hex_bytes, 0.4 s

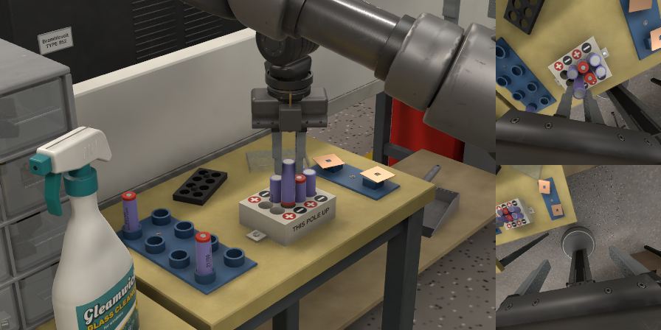R 342 372 1200, 0 100 0, 74 0 67, 110. L 53 567 1092, 0 100 0, 100 0 0, 21. Camera 681, -1 46 89, 100 2 0

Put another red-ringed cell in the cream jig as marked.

8008008008008008000008057FD95D800800800DAC
